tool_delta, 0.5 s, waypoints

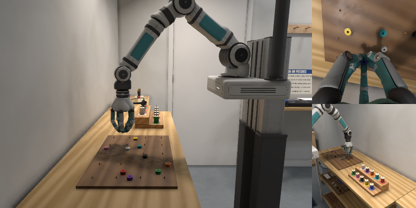R -149 309 1060, 0 100 0, -60 0 -80, 16, tips 0 -16 146, 14 -5 147, 9 13 146, -10 13 147, -15 -5 147. Base. Camera 396, 0 18 98, 100 -1 0

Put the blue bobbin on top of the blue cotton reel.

R425321460501500500485t500506497i489505494m495493496r507491494l510503494 B500500500
